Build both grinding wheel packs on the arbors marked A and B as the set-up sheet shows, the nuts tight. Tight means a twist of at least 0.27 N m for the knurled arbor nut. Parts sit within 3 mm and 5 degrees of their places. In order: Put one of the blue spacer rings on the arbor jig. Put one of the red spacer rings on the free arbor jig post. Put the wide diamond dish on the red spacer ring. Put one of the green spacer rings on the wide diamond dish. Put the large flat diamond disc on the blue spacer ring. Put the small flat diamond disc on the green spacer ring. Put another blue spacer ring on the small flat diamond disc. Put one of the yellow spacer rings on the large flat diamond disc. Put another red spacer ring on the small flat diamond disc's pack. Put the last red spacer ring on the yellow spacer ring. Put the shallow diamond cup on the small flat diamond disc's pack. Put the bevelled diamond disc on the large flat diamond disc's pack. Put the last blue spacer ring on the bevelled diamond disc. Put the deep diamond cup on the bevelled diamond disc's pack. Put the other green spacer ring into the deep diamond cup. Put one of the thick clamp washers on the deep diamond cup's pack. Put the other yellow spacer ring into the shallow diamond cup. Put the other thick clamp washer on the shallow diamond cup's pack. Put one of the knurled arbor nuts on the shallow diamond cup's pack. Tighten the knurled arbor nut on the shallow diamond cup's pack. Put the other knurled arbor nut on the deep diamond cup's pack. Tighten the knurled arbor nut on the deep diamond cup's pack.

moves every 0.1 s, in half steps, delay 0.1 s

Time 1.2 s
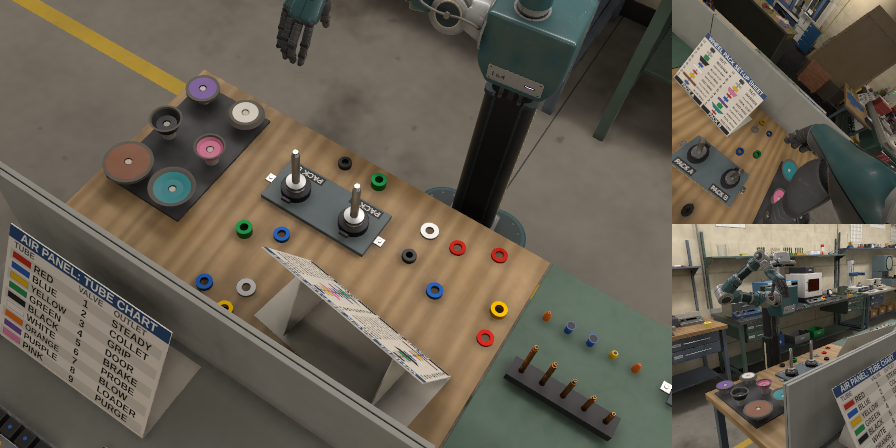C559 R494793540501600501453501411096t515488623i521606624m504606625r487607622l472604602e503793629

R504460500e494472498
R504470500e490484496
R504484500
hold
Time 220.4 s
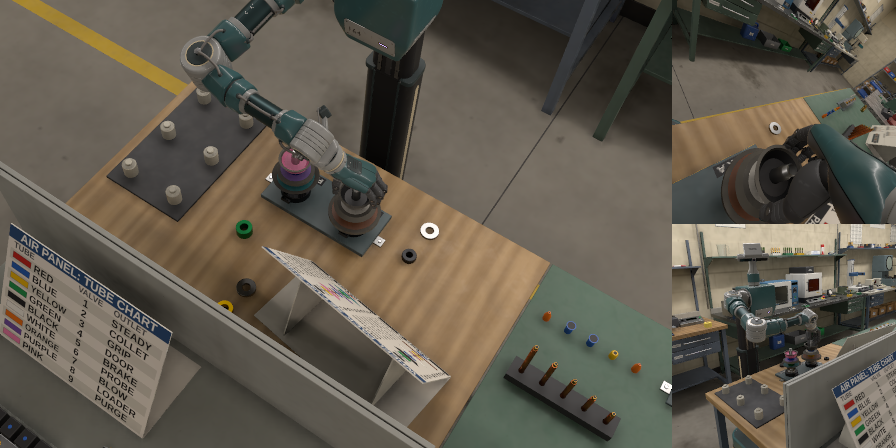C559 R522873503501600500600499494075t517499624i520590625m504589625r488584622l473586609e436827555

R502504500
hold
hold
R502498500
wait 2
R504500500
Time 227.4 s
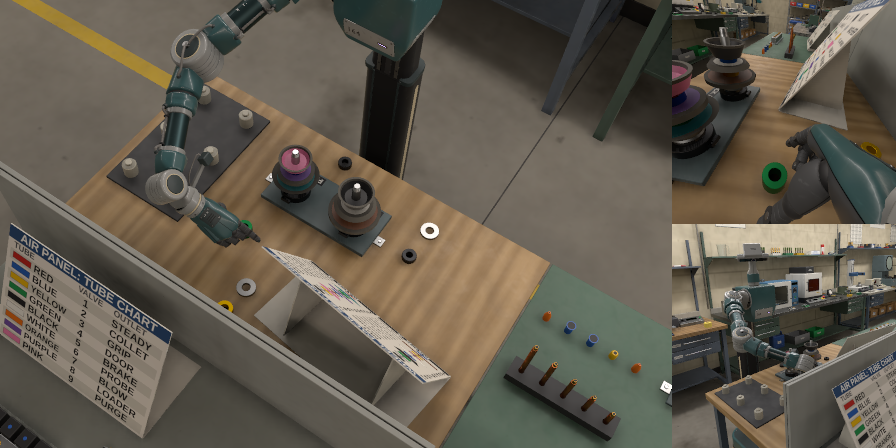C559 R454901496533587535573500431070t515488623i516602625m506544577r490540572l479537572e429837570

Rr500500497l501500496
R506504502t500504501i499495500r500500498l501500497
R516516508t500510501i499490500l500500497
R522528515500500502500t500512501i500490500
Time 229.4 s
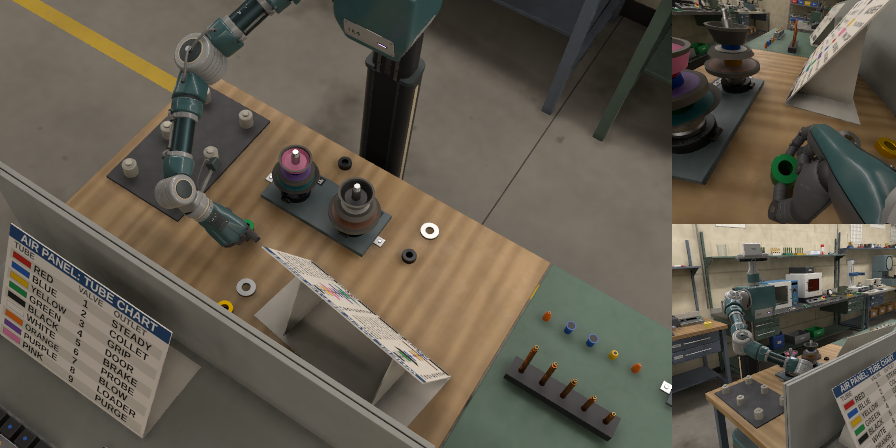C559 R458908498533587536573501432021t516522607i517573609m506544566r490540559l479540554e431841572

R570434506500484500500i501492498m500501497l500501498e488472496
R586428509500480500500i501493499e492472490
R590428509500480500500r499501499l500501499
R592428509500480500500t500508498
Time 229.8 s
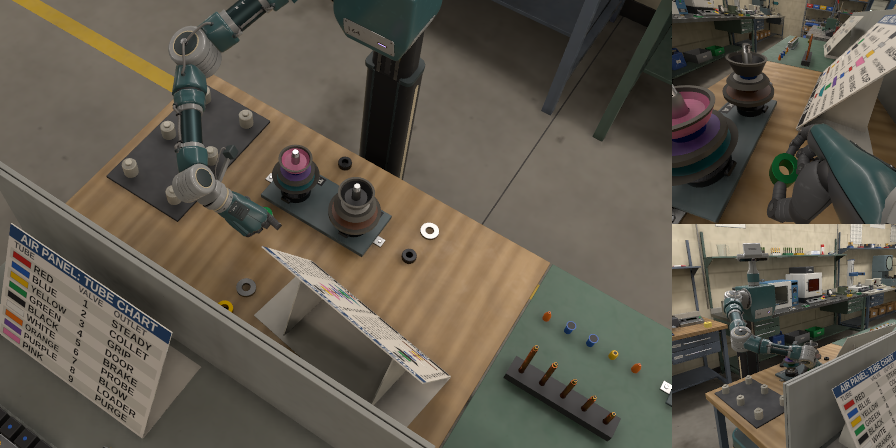C559 R471894499529588539580500440020t517523607i517572608m506545563r491541557l479541552e428836572

R592426509500478500500i501492498r499501499l500501499
R592426509500478500500
R592426509500480500500
R592428509502480500500e519472457
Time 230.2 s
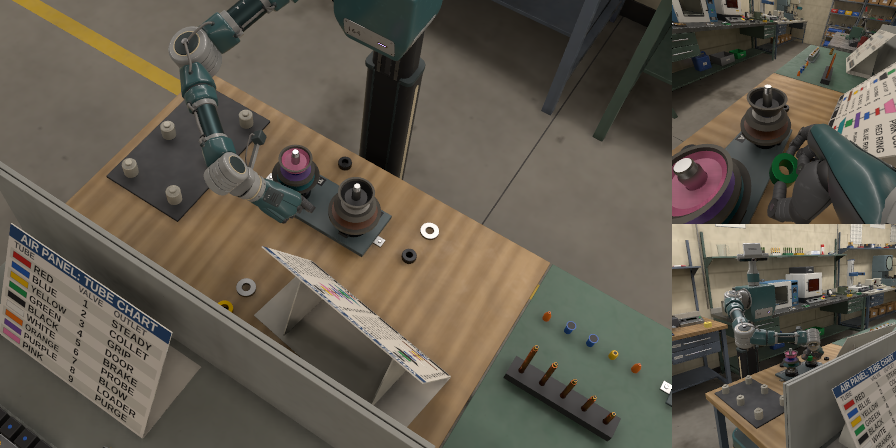C559 R488880501522588542588501453020t517523607i517572608m506545563r490542556l478542551e429832567

R594426509500480500500e523468453
R594428509500478500500e530468449
R592428511500478500500
R588438511502480500500
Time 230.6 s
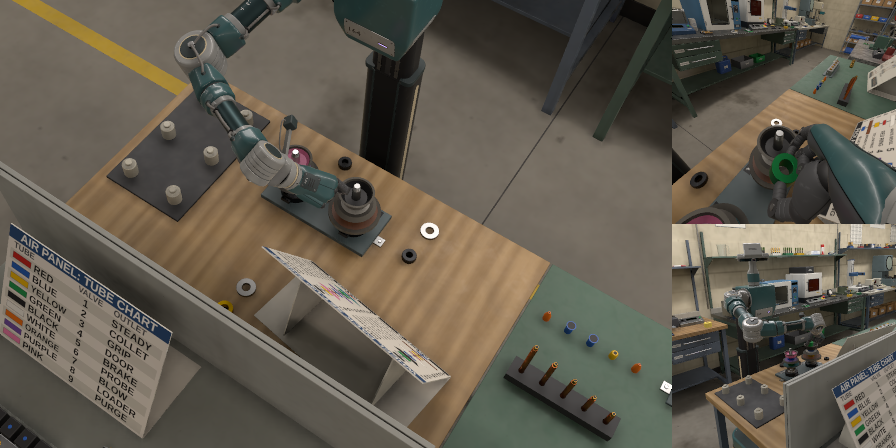C559 R506866503516588545594501466020t517523607i517572608m506545563r490542556l478542551e433826558

R584452509500482498500
R560486506500488498500
R530516503500494500500
R508526502
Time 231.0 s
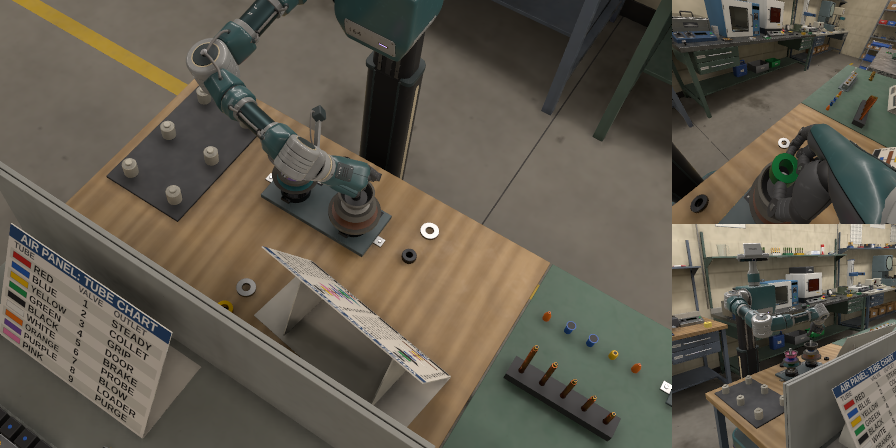C559 R520859504511588547597500476020t517523607i517572608m506545563r490542556l478542551e441823549

R502514502
hold
hold
hold
R506504498494500502500
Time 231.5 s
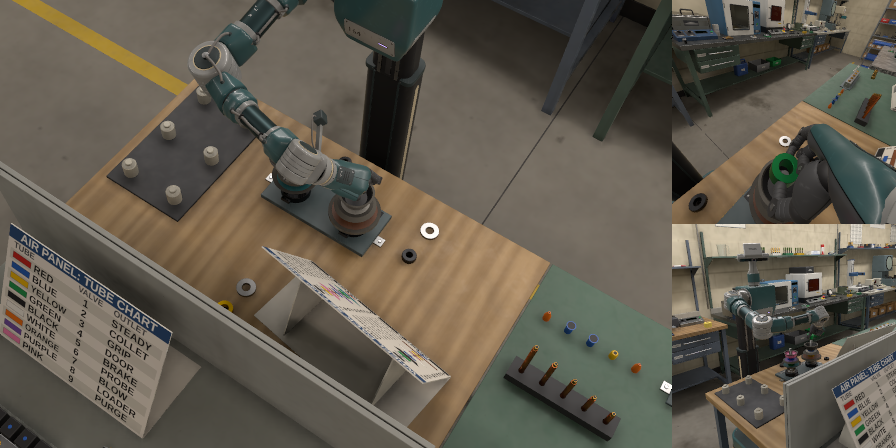C559 R520862504511588547597501477020t517523607i517572608m506545563r490542556l478542551e442825549

R508508498486500504500
R508514498482500505500
R508516498482500505500
R506522500488500504500e498502502
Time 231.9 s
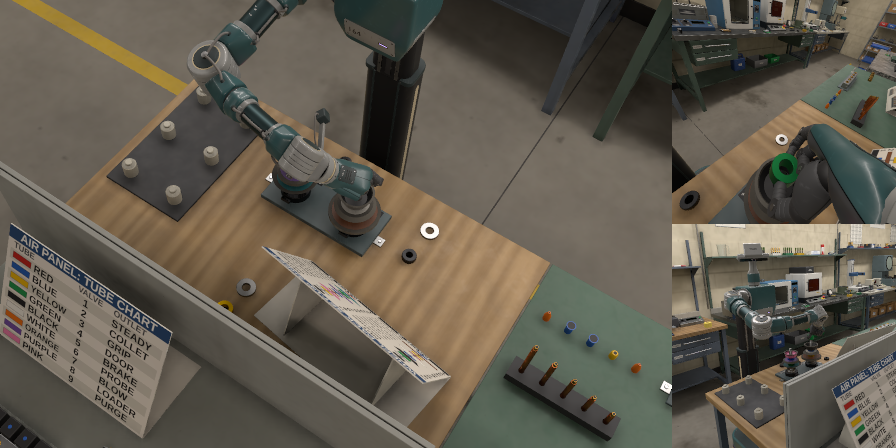C559 R521863504509591540597501476020t517523607i517572608m506545563r490542556l478542551e441825550

R506526500e500504502
R502528500
R502530500
R502530500
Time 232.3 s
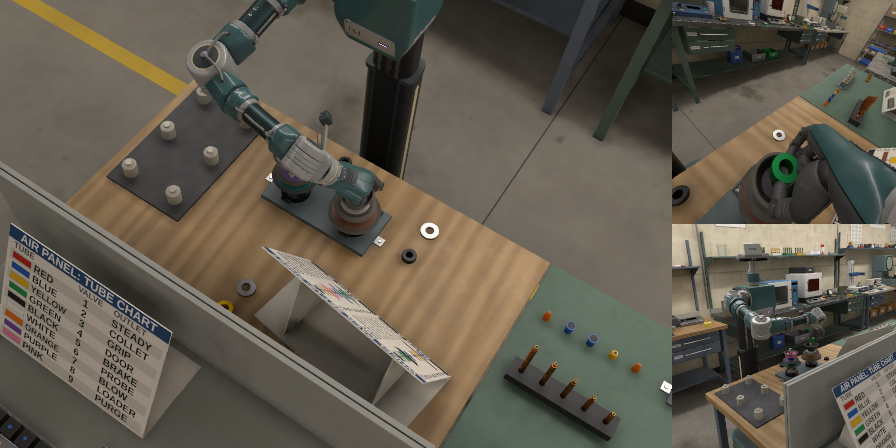C559 R521868503508593536597501476020t517523607i517572608m506545563r490542556l478542551e441826551

R504530500
R504524500t500508497r500501500
R502518500
R502508500
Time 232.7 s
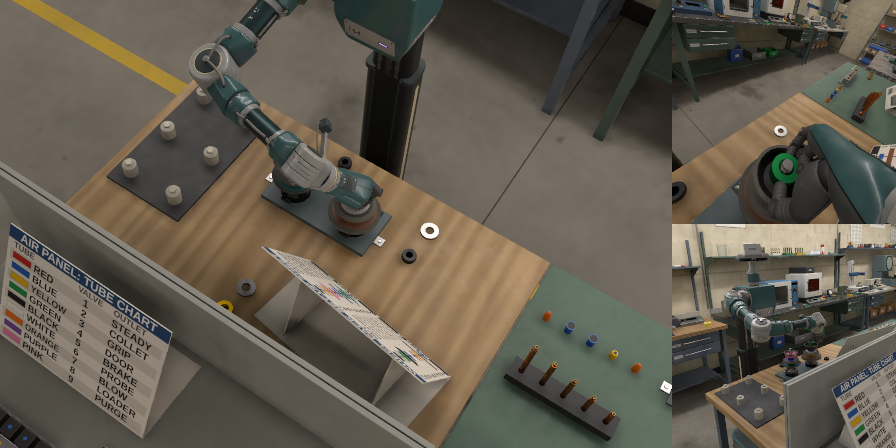C559 R521874503508593536597501476020t517523607i517572608m506545563r490542556l478542551e441829551

hold
hold
Rt500504498i501496499
Rt500501500i500499500
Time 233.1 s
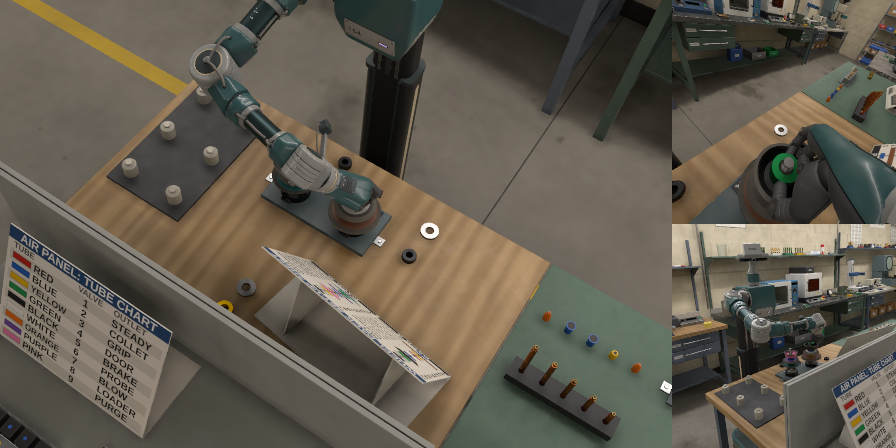C559 R521875503508593536597501476020t517523606i517572608m506545563r490543556l478542551e441829551

Rt500499500i500501500
Rt500498500i500502500
Rt499497500i499503500
Rt498497500i499503500
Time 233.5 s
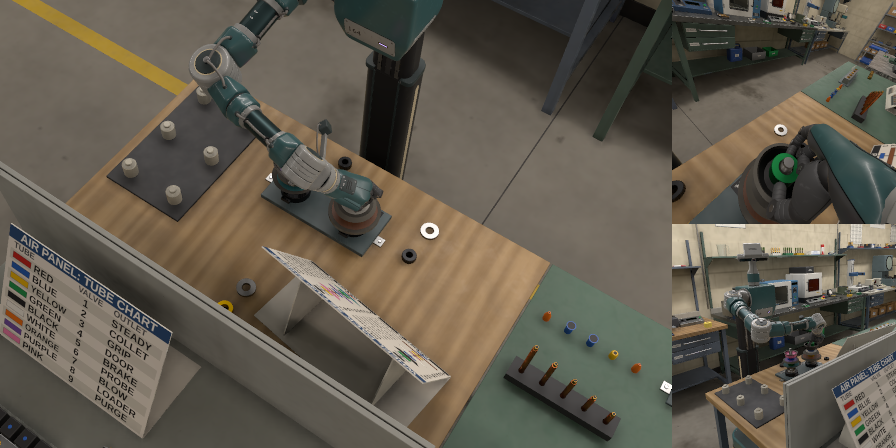C559 R521875503508593536597501476023t517521606i517574608m506545563r490543556l478542551e441829551

Rt498494501i499505499m500499504r500500503l500499503
Rt498494501i499505499m500498507r500499504
Rt498494501i499505499m500498507r500498507l501498506
Rt499495501m500500506l500499503
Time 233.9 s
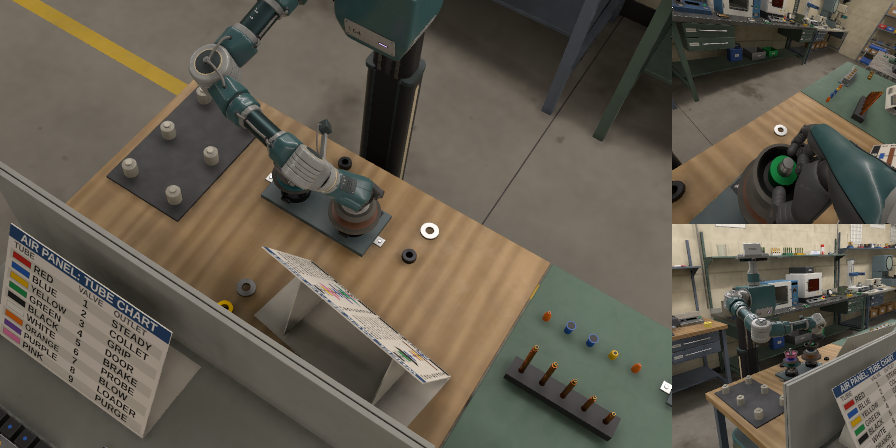C559 R521875503508593536597501476029t516517607i516578607m506543568r490542559l478541554e441829551

R502490502t499496500m500501505r500500503l500500503
R500468500r500500502l500500502
R486442492498506500500t500498499i500499500r500500502
R463426475492516502500t501502499i500498500e472454507
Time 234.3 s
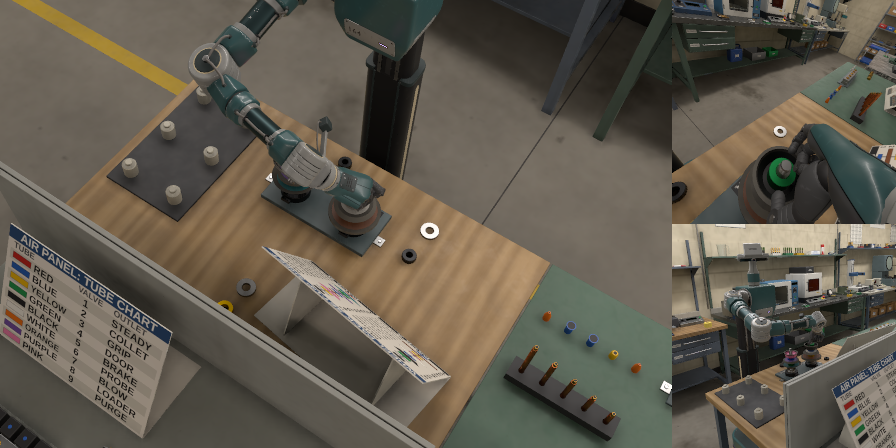C559 R521871503508593536597501476034t515513608i516581607m506544574r490541564l478540558e441828551

R437430460490526504500r500500502l501500501
R418448447486532506500t501502499
R410466441486536506500
R408470439486538508500l500499501
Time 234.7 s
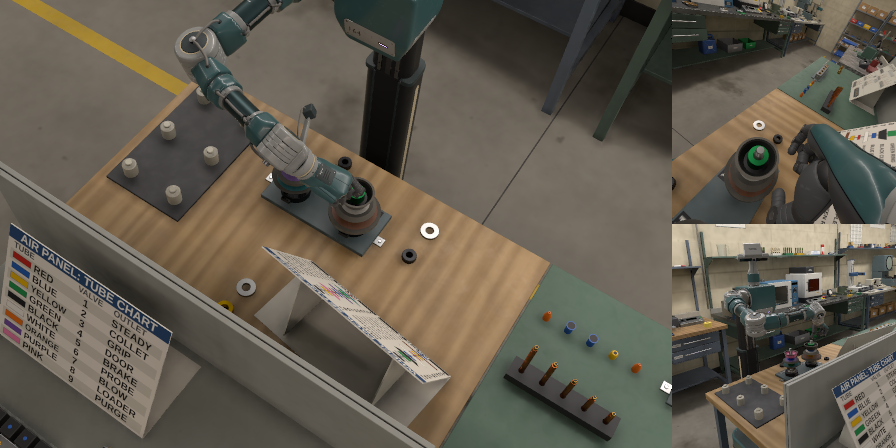C559 R507859494511596527591501459030t516516607i516579607m506544574r490541566l479540559e434820554

R410470439486538508500e471470525
R410470439486538510500e475466521
R410470437486538510500e482468515
R410470437488538512500
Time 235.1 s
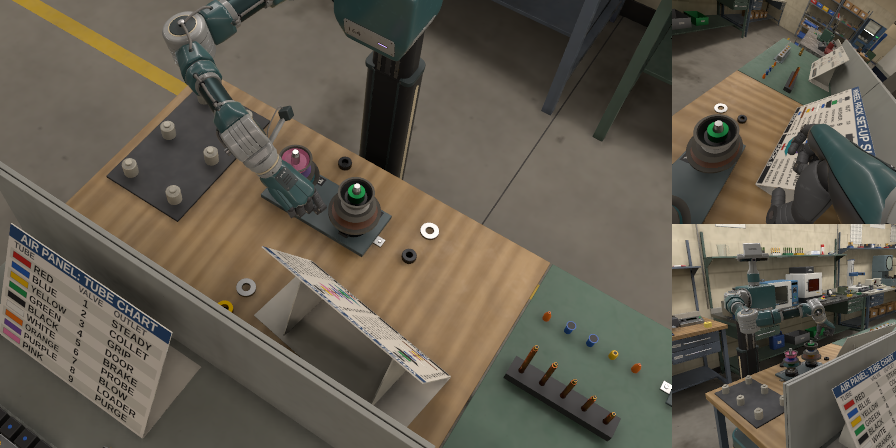C559 R488853481511598515577501436030t516516607i516579607m506544574r490541566l478539560e428814560

R410470439488538512500
R412472439488538514500
R416490441490536514500
R422522444492534514500
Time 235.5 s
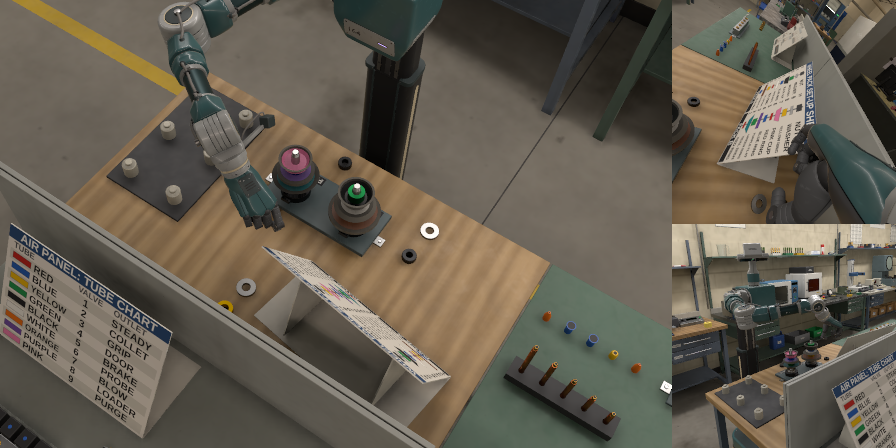C559 R470848468505600505558501418030t516516607i516579607m506544574r490541566l478539560e426809562

R441562456494526510500e508516490
R469596477496514506500e506536498
R490614492e508552502
R502622500e512562502
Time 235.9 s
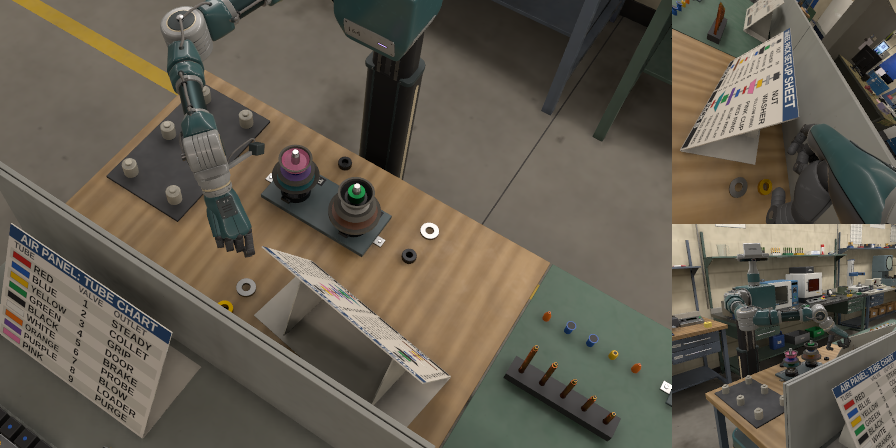C559 R459861460501600501545500411030t516516607i516579607m506544574r490541566l478539560e427811560

R504620500e518562497
R506622502500500502500e522562497
R504618502e524560495
R502614502e528558493
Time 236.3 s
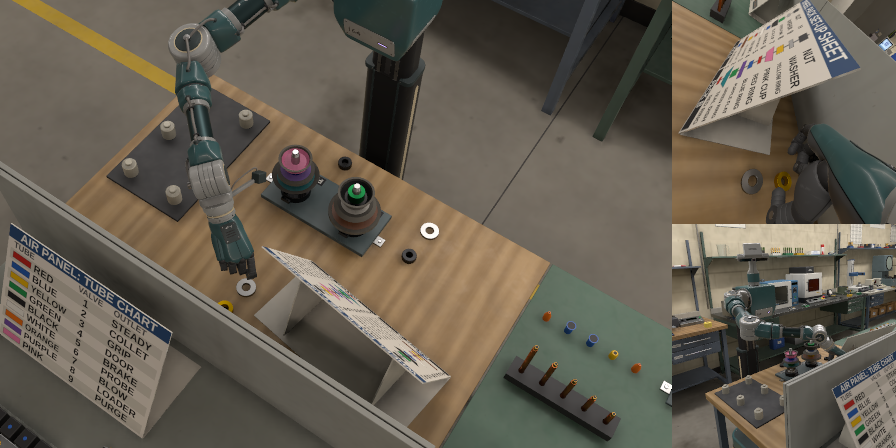C559 R459886460500600501545501411030t516516607i516579607m506544574r490541566l478539560e430823560

R502596500e528550493
R504570500
R504540502
R504516502
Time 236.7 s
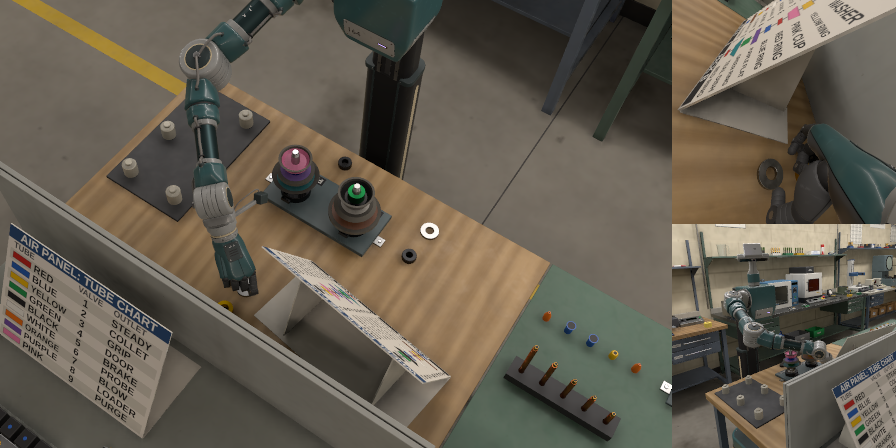C559 R459903460500600501545501411030t516516607i516579607m506544574r490541566l478539560e435833559

hold
hold
hold
R504514498t499498502i499501503
R504528494498500500500
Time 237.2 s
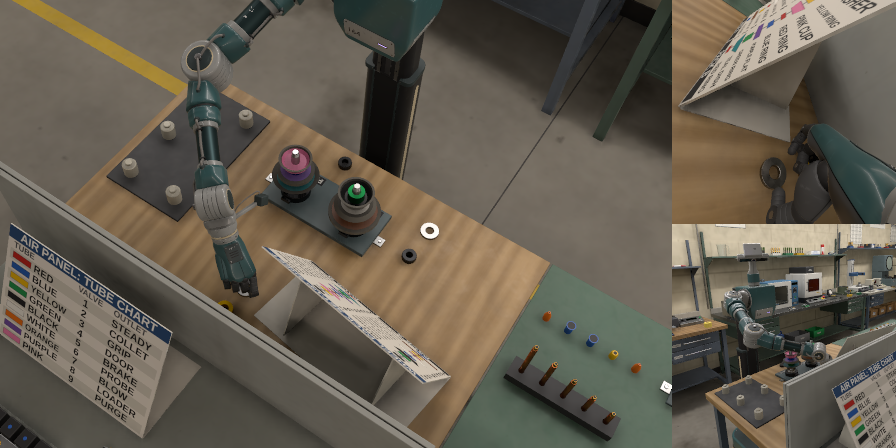C559 R459904460500600500545501411030t516516607i516579607m506544574r490541566l478539560e436834559

R506538494
R504532496
R504526500500500500500
R504518502
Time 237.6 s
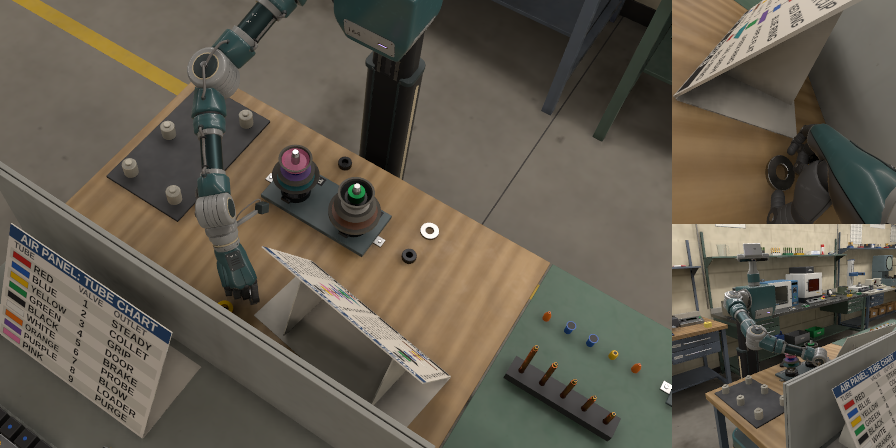C559 R459912459500600500545500411033t515514609i515580610m506544574r490541566l478539560e439838558

hold
hold
Rt501503498i500498498
Rt502505498i501495498
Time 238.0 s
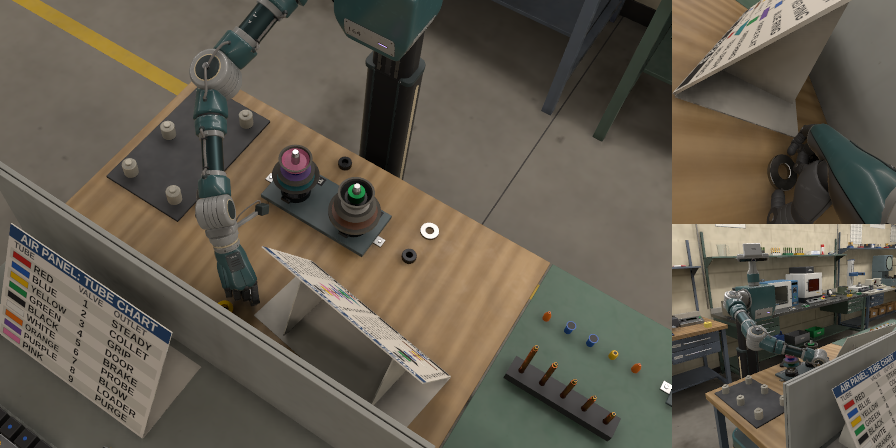C559 R459912459500600499545499411032t515514609i515579609m506544574r490541566l478539560e441839557

hold
Rt501505499i501496500
R502502502t500501500i500499500
Rt500503499i500497499m500500499r500500499l501500499
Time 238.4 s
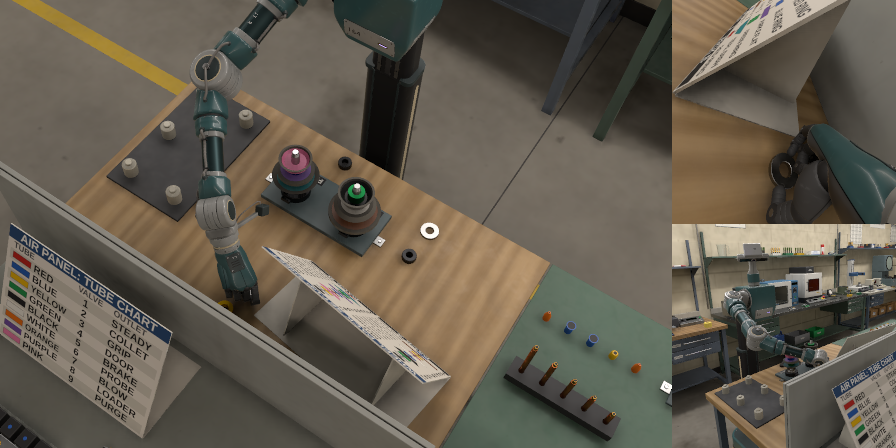C559 R459913459500600499545499411026t516518607i516576607m506544574r490541566l478539560e441839557

Rt500505499i501494499m500500497r500500497l501500497
Rt500507498i501493498
R502498502t500506499m500500497r500500497l501500497
R502484502t501507499i501493499m500500497r500500497l501501497
R502466502t500507499m500500497
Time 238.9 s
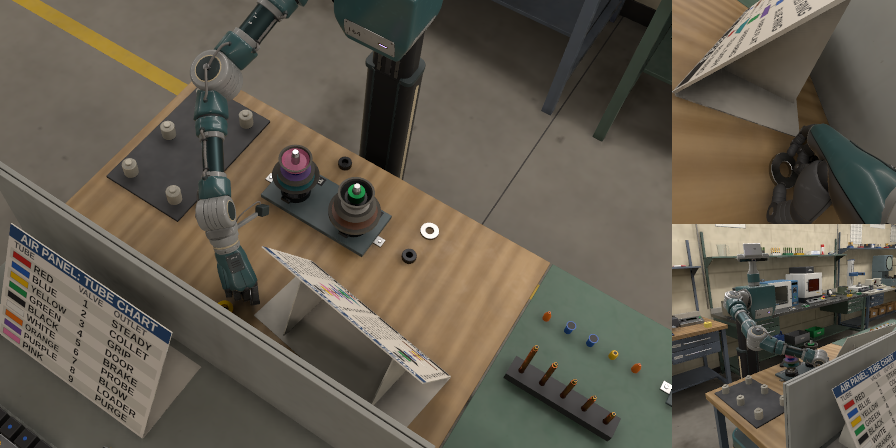C559 R459913459500600500545500411025t516519606i516575607m506544571r490540563l479539557e441839557

R502456500m500500497r500500497l500500498
R504462500i501493498m500500497r500500497l500500498
R504478500
Rm500500497r500501497l500501498
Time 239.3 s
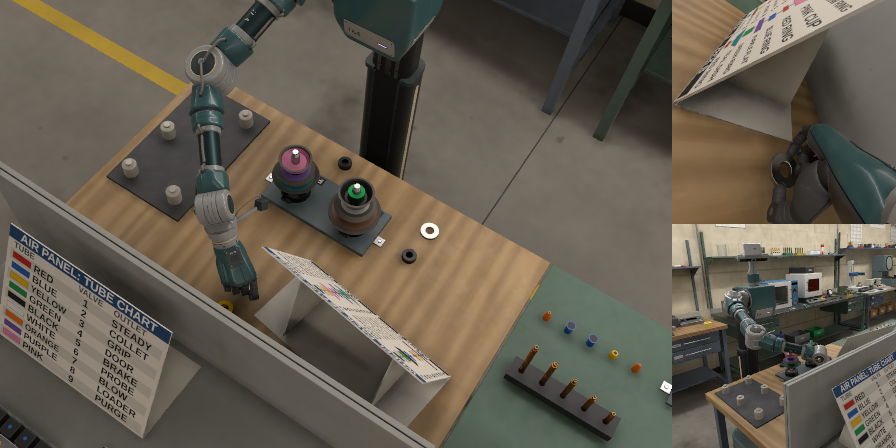C559 R459907459500600500545500411025t516519607i517575607m506544567r490540560l479539554e438836558

hold
hold
Rm500501498r500501499l500501499e502492494
R504496500e498480490
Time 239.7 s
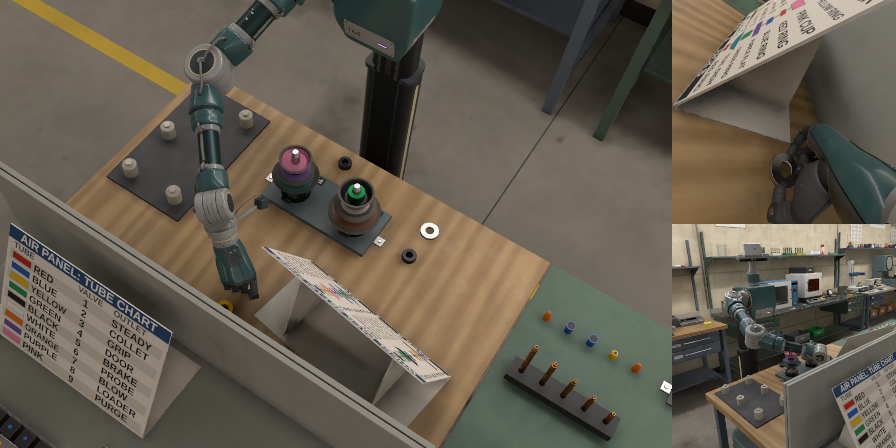C559 R459906459500600500545500411025t516519607i516575607m506544564r490541557l479540552e438836558

Re496470488
Rr499501499l500501500e496468486
Re498468486
Re500468486
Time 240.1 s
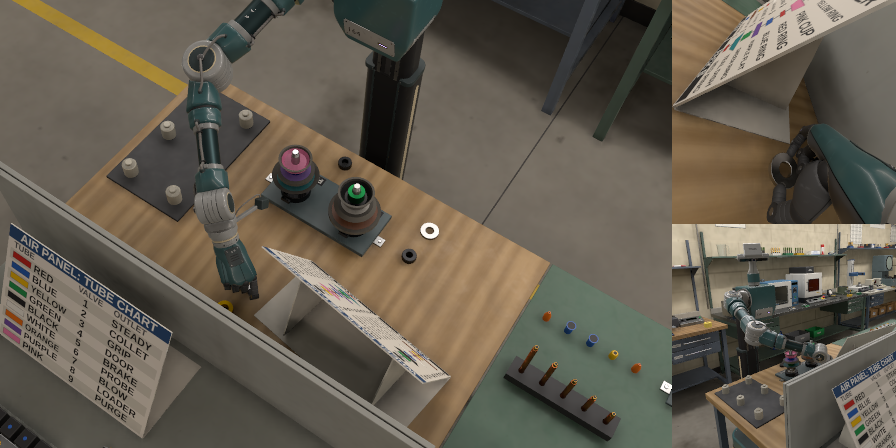C559 R459906459500600500545500411025t516519607i516575607m506545563r490542556l478541551e437830556

hold
hold
hold
R504474502
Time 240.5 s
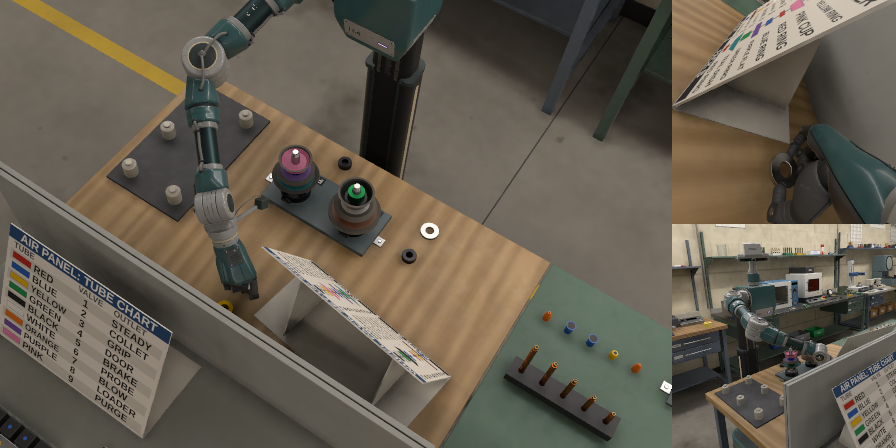C559 R459906459500600500545500410025t516519607i516575607m506545563r490543556l478542551e436826555

R504444502e484462502
R502408502e476440503
R504390502e476432507
R504376502e478430509
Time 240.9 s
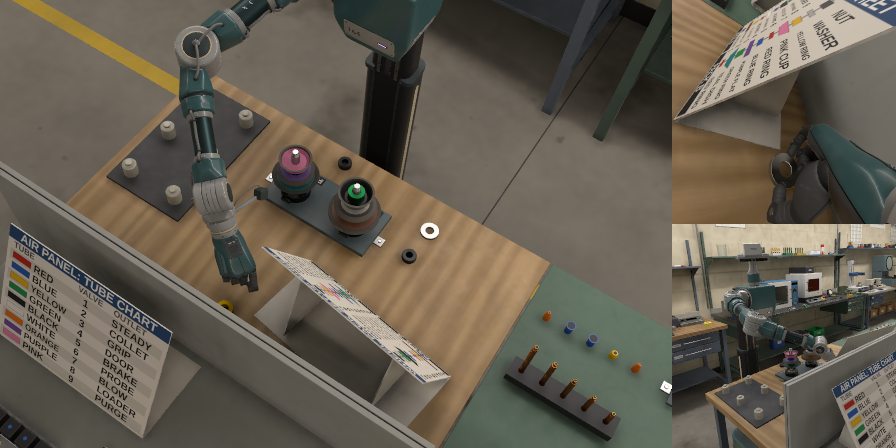C559 R459894459500600500545500410025t516519607i516575607m506545563r490543556l478542551e433819555

R504376502e484430505
R502376502
R506378504
R519384517500498500500
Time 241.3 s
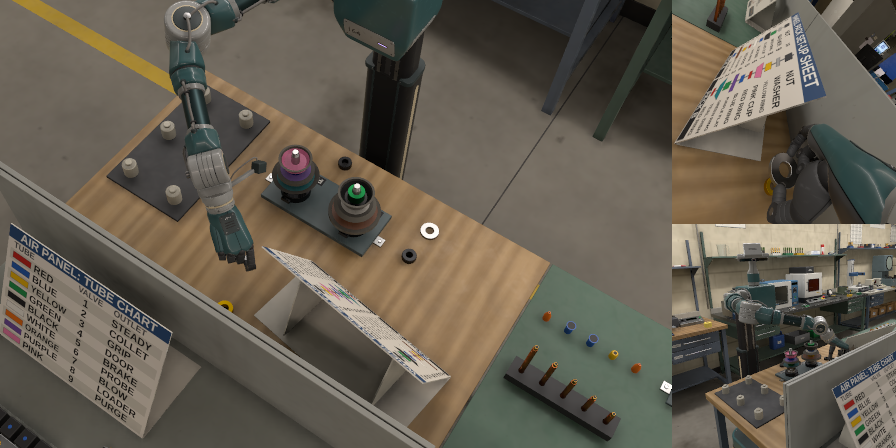C559 R459869459500600500545500411025t516519607i516575607m506545563r490543556l478542551e429804558

R535394533500496500500e485442524
R558430558500492500500e481450531
R574466576500488500500e481460533
R585498587502488500500
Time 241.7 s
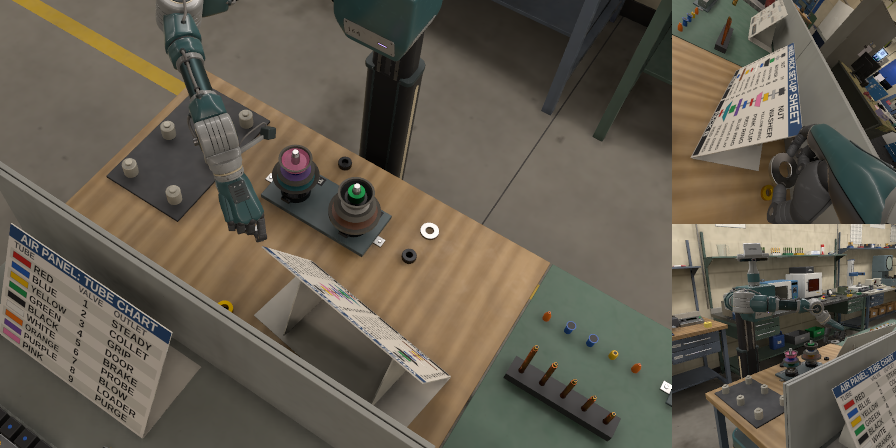C559 R467852467500600499548499412025t516519607i516575607m506545563r490543556l478542551e426792563

R587506587500488500500
R587512589500488500500
R587512589500488500500e491482520
R587514589502488500500e498482510
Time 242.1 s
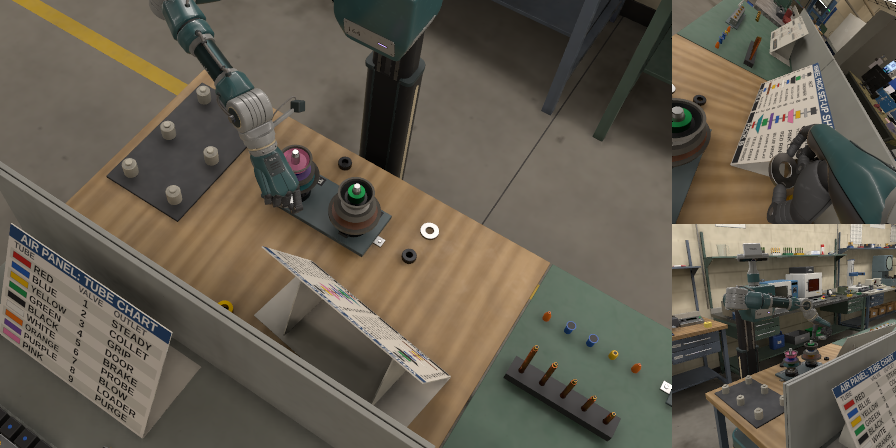C559 R483853485500600499555499417025t516519607i516574607m506545563r490543556l478542551e422788569

R587512587502486500500e500486504
R587512589502486500500e500496500
R587512585500486500500e504498492
R590520569500480500500e517504473
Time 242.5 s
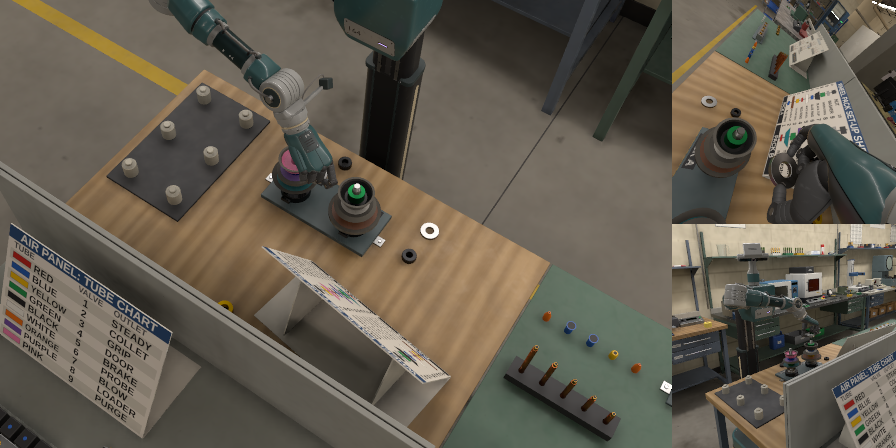C559 R500855502500600500562500422025t516519607i516574607m506545563r490543556l478542551e422785570

R591528545500472500500e523512457
R580534508502466500500e536518443
R565536482502466500500e538522443
R545532473500472500500e531520455
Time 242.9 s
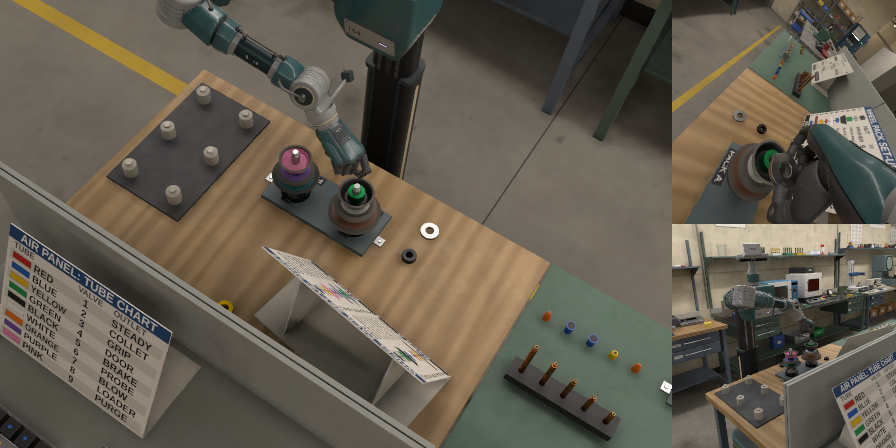C559 R516861509500600500576500435025t516519607i516575607m506545563r490543556l478542551e427787562

R531524481500480498500
R514514492500490498500t502507499
R506506498
hold
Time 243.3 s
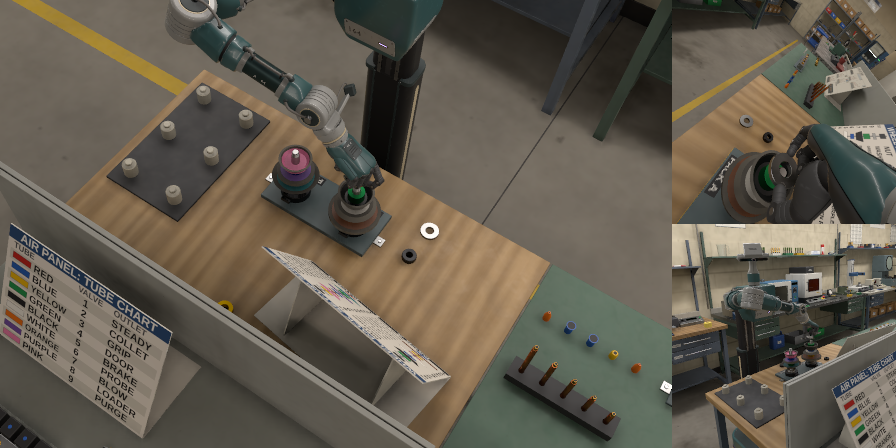C559 R521865505501600500583499445025t517519607i516574607m506545563r490543556l478542551e432790555

hold
R504508490502500500500
R503518482504500498500
R502526484
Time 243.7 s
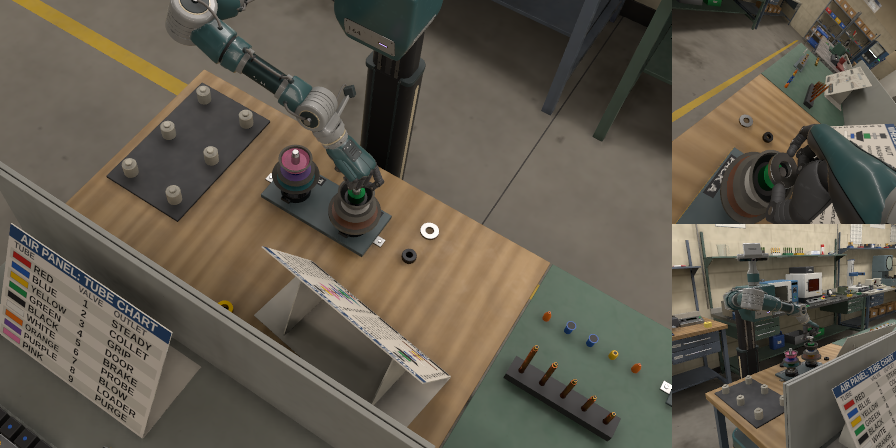C559 R521866504501600501584500445025t517519607i516574607m506545563r490543556l478542551e432791555

R502526492
R504526500
R504524502
R502522500
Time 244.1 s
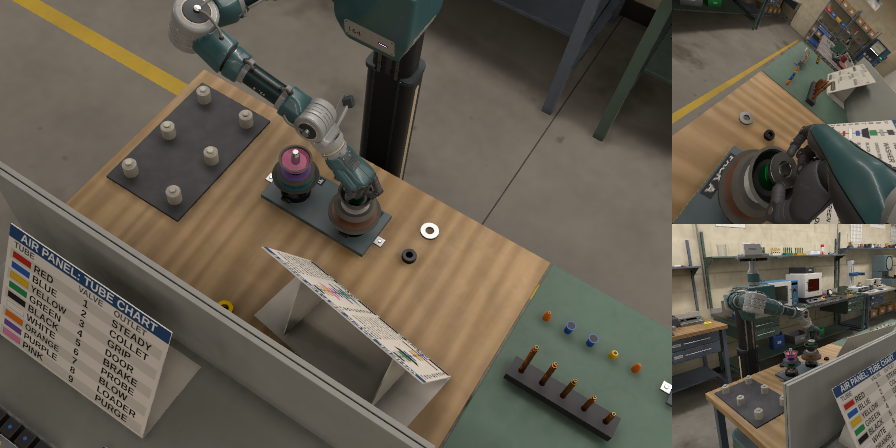C559 R521871503502600502583499445025t517519607i516574607m506545563r490543556l478542551e433795553

R502516500
R504512500t499508498
hold
hold
hold
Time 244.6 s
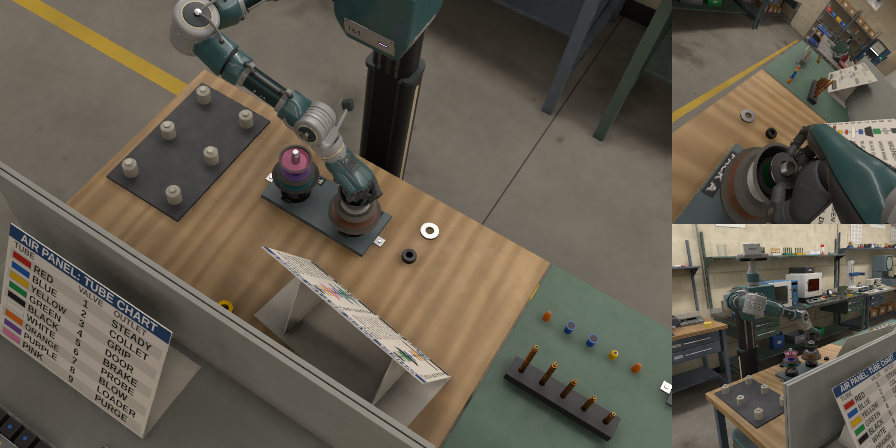C559 R521874503502600502583499445025t517519606i517574607m506545563r490543556l478542551e433797553

R504500500
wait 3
Rt500504499i501496499
Rt500501500i500499500
Rt500499500i500501500
Rt499498500i500501500
Rt498498501i500502500
Rt499497501i499503500
Rt499494507i499507507m500499503r500499502l500499502
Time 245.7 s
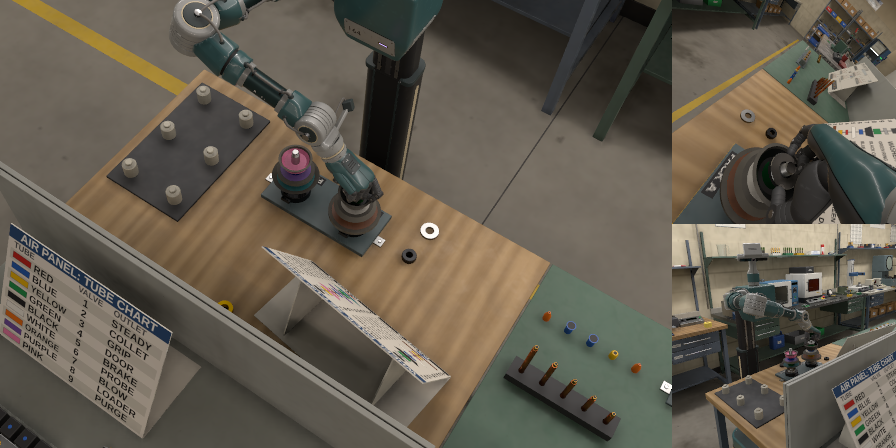C559 R521874503502600502583499445029t516517607i517576607m506545563r490543556l478542551e433797553

Rt499493507i499506507m500499506r500499504l500499503
Rt499496504r501497505l501498505
Rt497497501i499503502m500500506r500499506l501499503
R502496500i499504502m500500506l501498504
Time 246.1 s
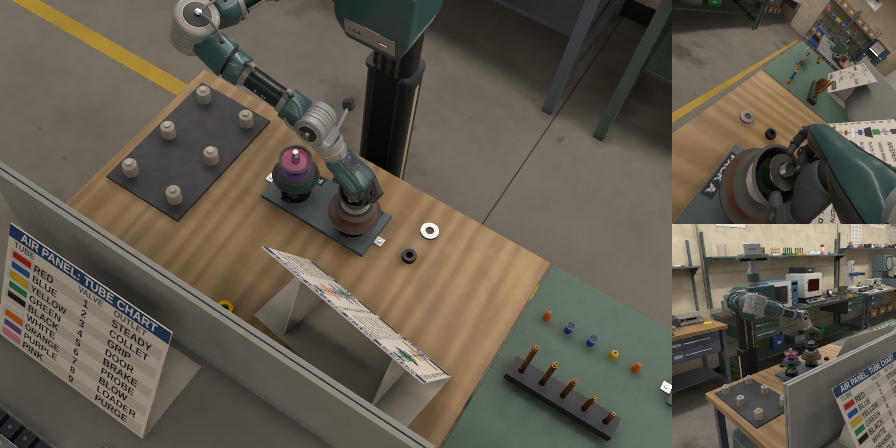C559 R521873503502600501583499445034t515513613i516580613m506544568r490540561l478540555e433797553

R502476500t498497501r500501503
R500448500t500497500i500504501r500500502l500499503
R498416502502504500500t502500500i500501500m500500501r500500502
R494412504504512498500i500499499e489448522
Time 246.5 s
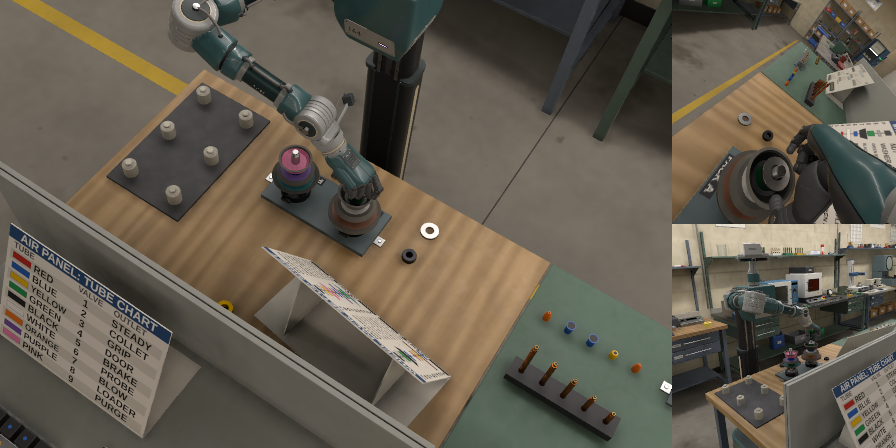C559 R521867502502600502583499445039t514510614i515584615m506544574r490540565l478539559e433794554

R484442505506524494500e485460526
R476484507508534492500
R470516505510538490500
R470534505510538490500
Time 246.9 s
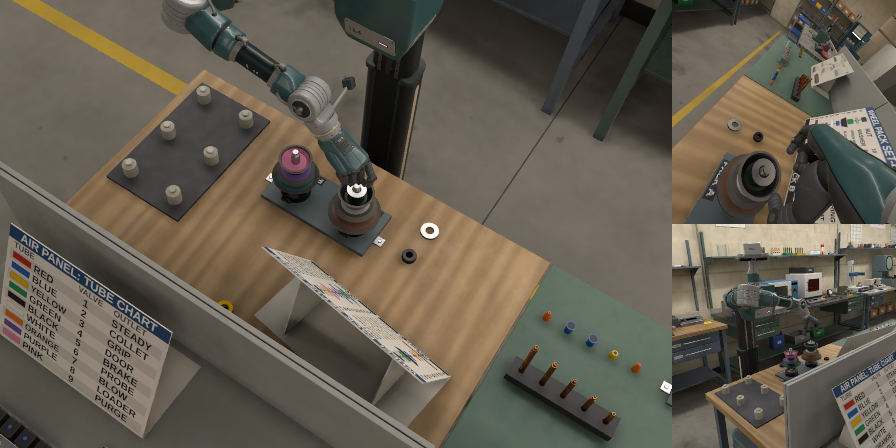C559 R517857503506600505572499431037t515511613i515583614m506544574r490540566l478539559e430786559

R470544503508538490500
R470548503508538490500
R466550501506538490500
R460550495506538490500e477546527
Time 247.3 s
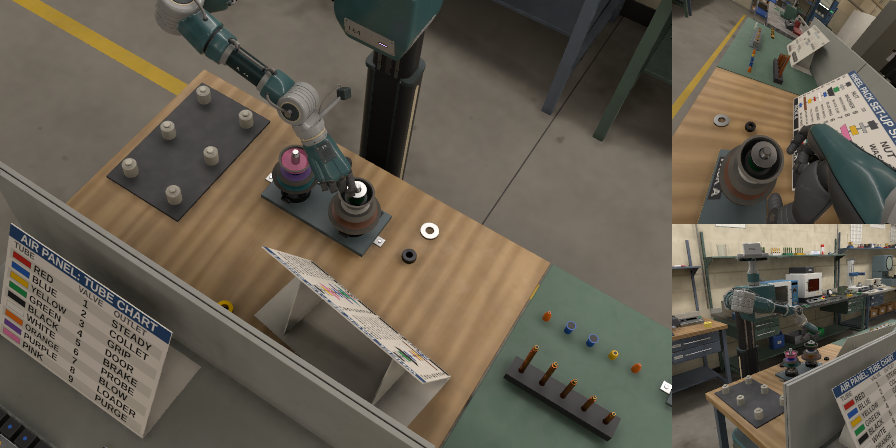C559 R511866504516598509552500414037t515511613i515583614m506544574r490540566l478539559e425792563

R456550487504538488500
R451550476504538488500
R439550462502536488500
R432546446502534490500
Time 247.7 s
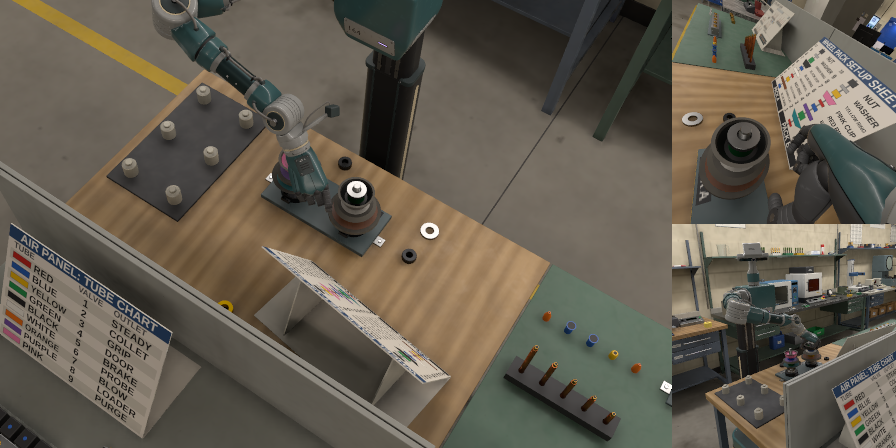C559 R501876501526596508528500404037t515511613i515583614m506544574r490540566l478539559e421802569

R426540432502532490500e498524506
R426534426500528490500e502516498
R424534424500528490500e506518492
R424534424500526492500e510522486
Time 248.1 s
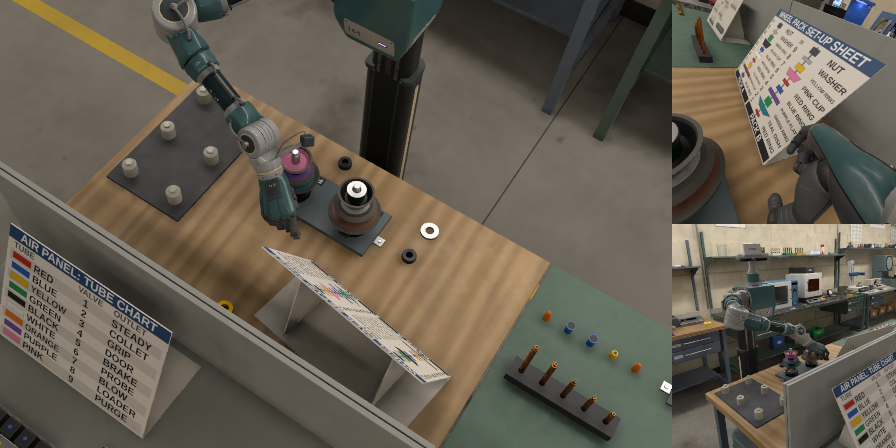C559 R487884487534594503507500400037t515511613i515583614m506544574r490540566l478539559e420808571

R424534424498528492500e515524480
R424534424498528492500e519524475
R424534426498528492500
R424534424498526492500
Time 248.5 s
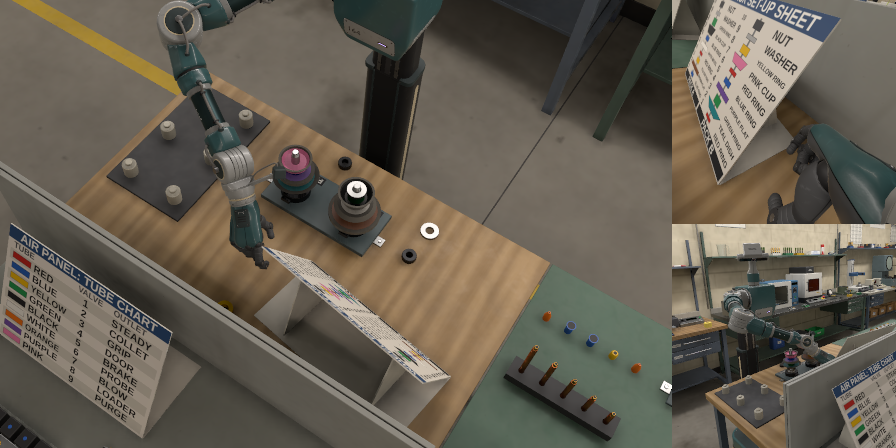C559 R471891471540592496488501401037t515511613i515583614m506544574r490540566l478539559e423813567

R426534424496526492500
R426534426496528492500
R430532428496526492500
R440530438496522494500
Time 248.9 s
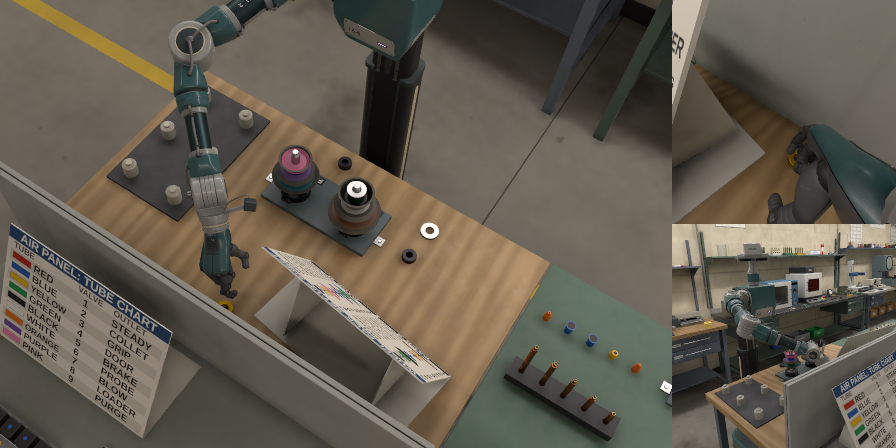C559 R455898455544589487470501405037t515511613i515583614m506544574r490540566l478539559e429821561

R459526457498516496500
R477518475498512498500
R492508490
hold
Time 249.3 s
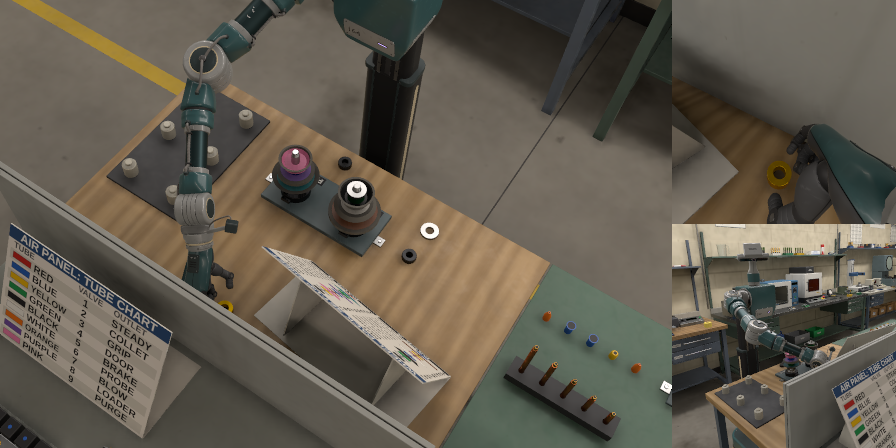C559 R447903447545587481460501408037t515511613i515583614m506544574r490540566l478539559e437830556

hold
hold
hold
hold
R506496502
